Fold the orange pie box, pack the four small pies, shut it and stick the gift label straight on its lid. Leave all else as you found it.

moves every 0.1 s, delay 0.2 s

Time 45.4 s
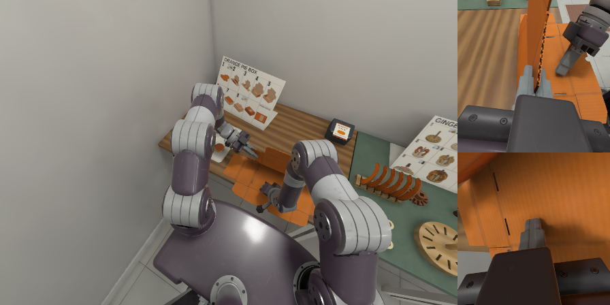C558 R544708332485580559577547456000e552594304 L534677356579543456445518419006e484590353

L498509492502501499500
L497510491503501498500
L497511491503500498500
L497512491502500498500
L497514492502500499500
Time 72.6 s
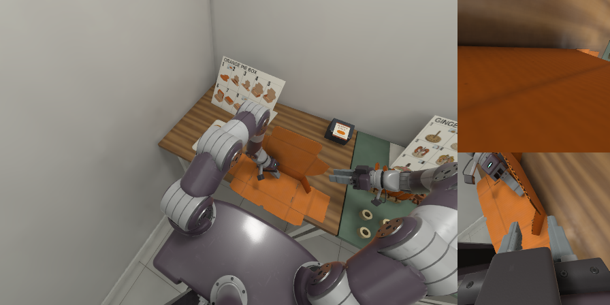C558 R611669328441567544575526561040e611576278 L563709345562576481566436462000e517599343

R503517489490522504500
R502519492490522504500
R498524499490521506500
R494528505489520509500
R492530509489519510500
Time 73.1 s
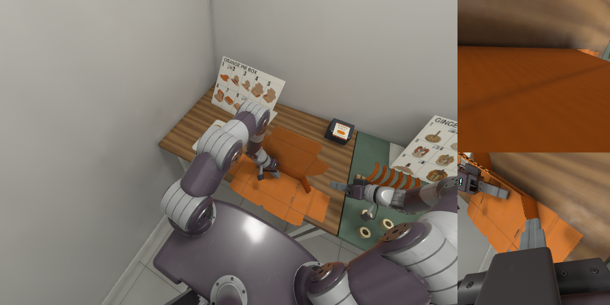C558 R613679322456571554589541519000e613576274 L563709345562576481566436462000e517599343

R491530511490520510500
R490531511490520510500
R490530511490519510500
R492524510493516508500
R494518507495512505500
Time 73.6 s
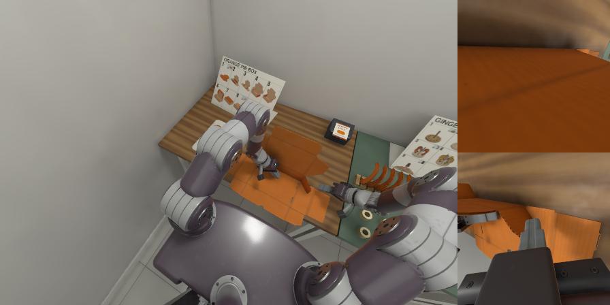C558 R608696326462574556578558476000e613588280 L563709345562576481566436462000e517599342

R497509505497507503500
R499502502
hold
hold
hold
R499500501
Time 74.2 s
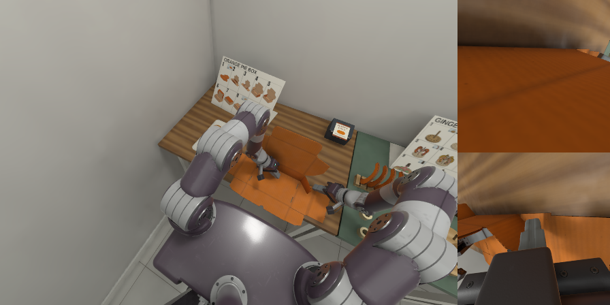C558 R606703329464574557568562461000e612594284 L563709345562576481566436462000e517599343

R496500500
R492500497499499500500
R486501495498499501500
R479502494497499501500
R476501496496499501500
R475500499497498501500
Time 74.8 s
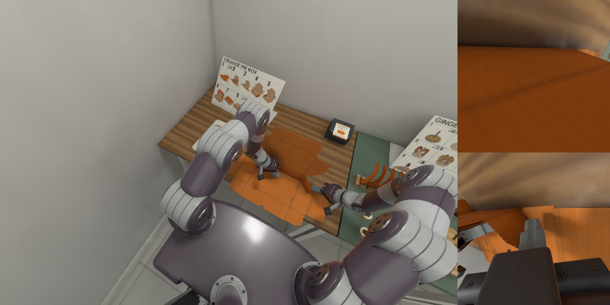C558 R602703327463575555568562460000e611593284 L563709345562576481566436462000e517599343

R475501501497497500500
R476501502496498498500
R477501504496499496500
R478501506496500495500
R481501507497500494500
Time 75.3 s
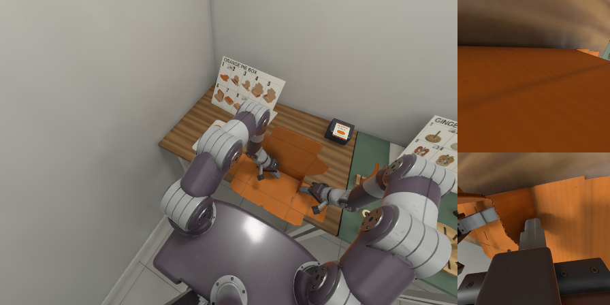C558 R588704327463579548570558459000e603591290 L563709345562576481566436462000e517599343

R485501507497499495500
R490501505498499497500
R496500503499500499500
hold
hold
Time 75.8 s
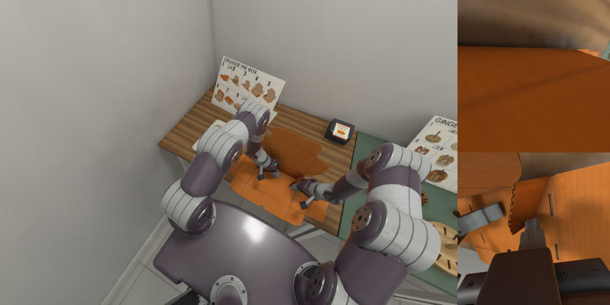C558 R580704330470584544575550456000e593588296 L564709345562576481566436462000e517599342

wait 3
R500501501
hold
hold
R500500501
hold
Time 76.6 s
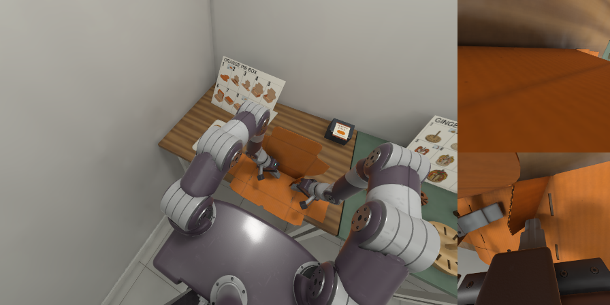C558 R580705330469584544575550456000e592588296 L564709345562576481566436462000e517599343

R500500503500500499500
R500500508500501497500
R499501513501502495500
R498501518502502493500
R499501520502503493500
R499501522504503495500
R499502520505503497500
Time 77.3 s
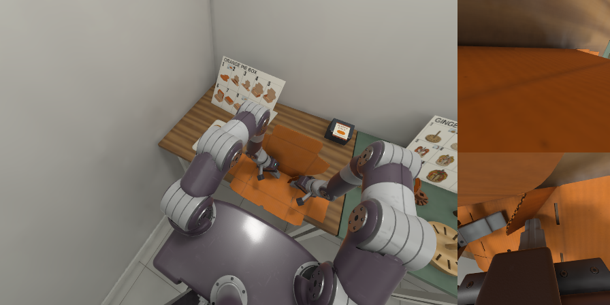C558 R580705335476586546577545455000e588588298 L564709345562576481566436462000e517599343

R499501516505503497500
R499500510
hold
hold
hold
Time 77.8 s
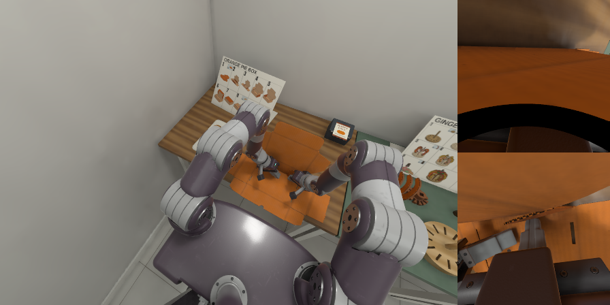C558 R579706343484584552577543454000e583590300 L564709345562576481566436462000e517599343

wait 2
R502498499500499500500
R502498488497498502500
R502498473493496504500
R502496462490495505500
R498495457490495504500
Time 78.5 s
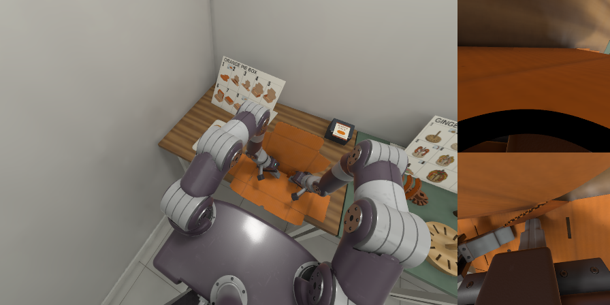C558 R580705339481585549578543454000e584589299 L564709345562576481566436462000e517599342

R491494457493495502500
R482493461495495500500
R474493468496494498500
R468496471497493497500
R465499472498494497500
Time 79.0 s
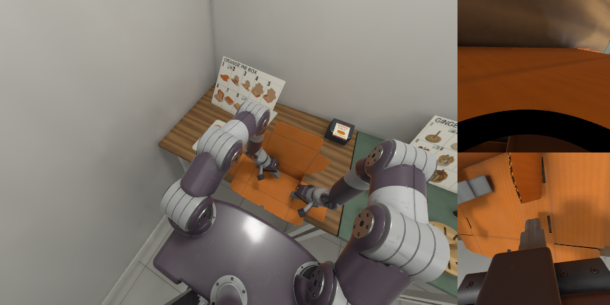C558 R575702318475590535580540456000e588582294 L564709345562576481566436462000e517599343

R465502474498495497500
R466505474499495498500
R467508475500496499500
R467508476500496499500
R472510479499496499500
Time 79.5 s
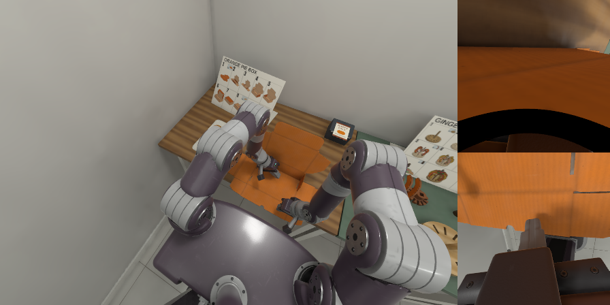C558 R556703303476592530587534464000e573581293 L564709345562576481566436462000e517599342

R481513486
R490511493500499500500
R497505498
hold
R500500500
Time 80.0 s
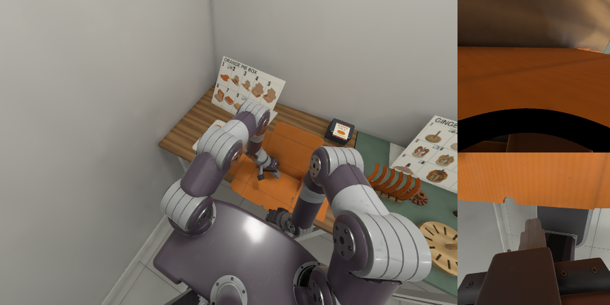C558 R545709295477593529589533467000e559588296 L564709345562576481566436462000e517599342

hold
R500503502 L499507501502500502500
R500510505500499501500 L499507501502500503500
R500515506 L499507501503501505500
R501516503 L499507501503501507500
R501511503 L499506501503501506500
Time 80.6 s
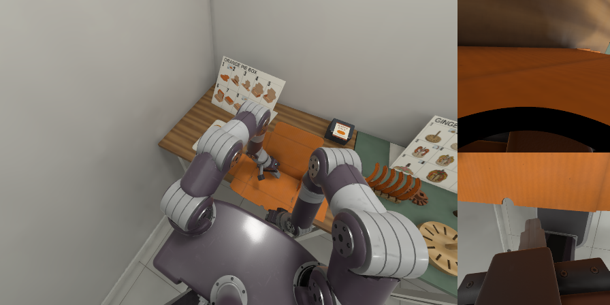C558 R544711295475593529589533468000e560591296 L564709345561577481567437461000e518598342

R502504505 L499506501503501505500
R502500506 L499506501503501504500
R502498506
R502496506
R501492503499500500500
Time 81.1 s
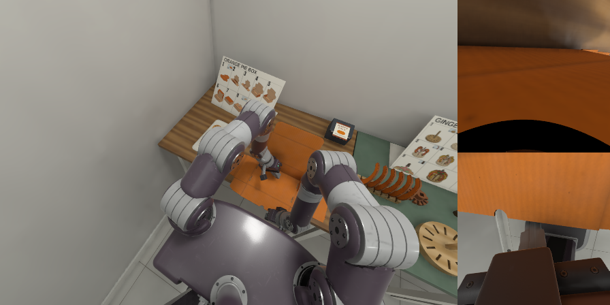C558 R545716298475592529589534468000e561596298 L564710345554582483572444458000e520596340

R501489501
R501487503
R502485505500502500500
R503483508500506501500
R504481512500509502500
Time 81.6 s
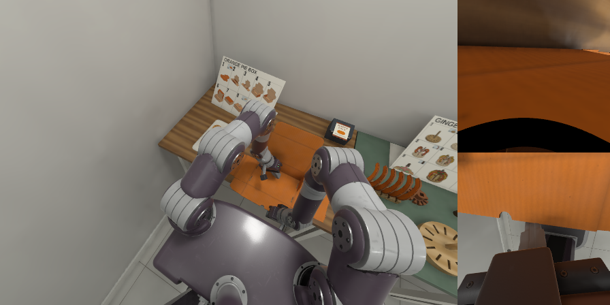C558 R546711299475593528589533468000e562590297 L564710345554582483572444458000e520596340

R507480516500508502500
R509480520500506503500
R509483523500505504500
R512488524499504505500
R516493522499501506500
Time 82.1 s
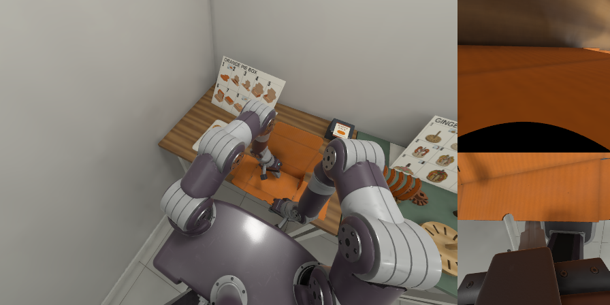C558 R549701304475593528583535457000e564579295 L564710346554583484572445458000e520596340

R516497520499499505500
R511499520498499505500
R506501519
R504503518500500501500
R504505517
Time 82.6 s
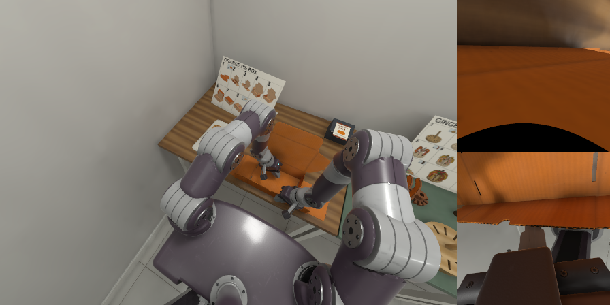C558 R555697314467591526579542454000e574576296 L564710345554583484572445458000e520595340

R505507515500500500500
R504507511
R502504506
R499500499
R497496493
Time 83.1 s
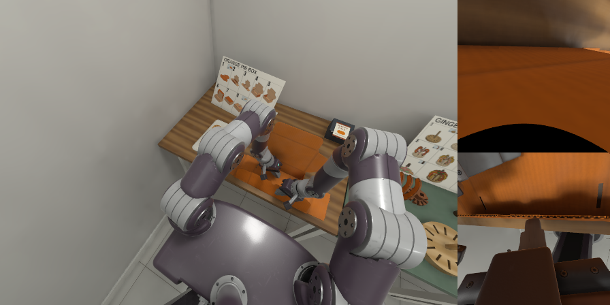C558 R558700322466591525578542454000e575579300 L564710345554583484572445458000e520595340

R494493486
R491492480
R488494477501500500500
R487499475
R489502474
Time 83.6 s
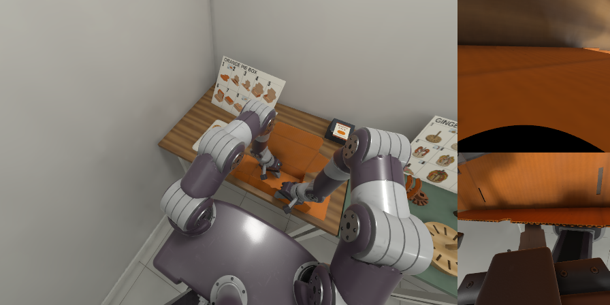C558 R556697316466591525578542454000e574576297 L564710345554583484572445458000e520595339

R492504474
R501505475 L496500497
R515505481 L492489496
R524505485501501499500 L487477494503504500536
R527505486 L482470493507509499500
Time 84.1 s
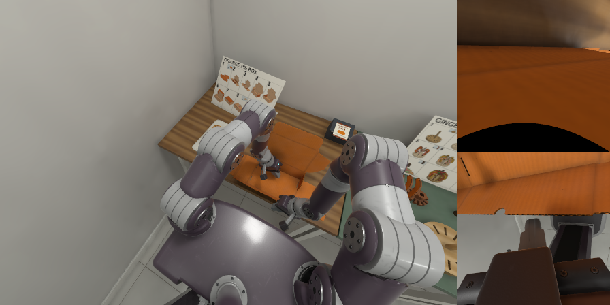C558 R551699302466590526578543455000e573578294 L563709345554583484572445458000e520595339

R528505486 L477471492510515498500
R527506486501500499500 L475475491514521498500
R527506487501501499500 L475478491515524498500
R528506487 L475479491515524498500
R525505488 L475481490516524497500
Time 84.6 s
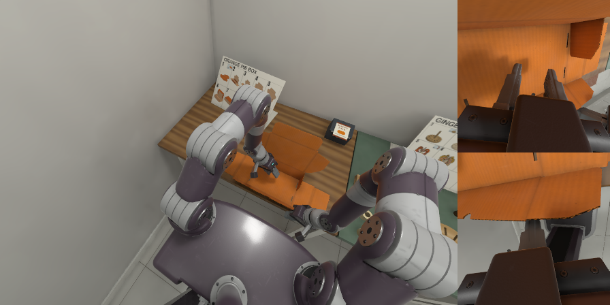C558 R566702294467590528578543455000e591582287 L553696341552584486560452436036e512580336

R520504490500500499500 L475483487517524497500
R512502493 L479488485517523498500
R505501497500500499500 L484494486518522499500
L488498485519522499500
L491501483519521499500
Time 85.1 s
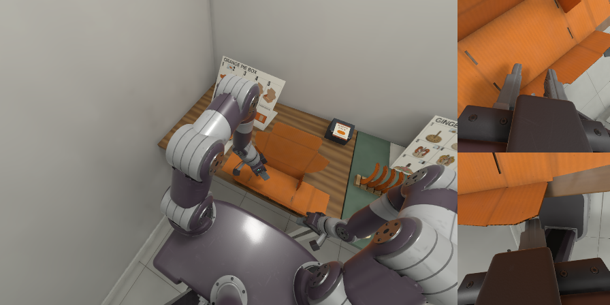C558 R578704288467590528578543455000e604584278 L540687335551586489522475406036e503569329

L492503482519520498500
L492503481519521498500
L493503480519521499500
L493503480519521499500
L493503482517518499500e494505481
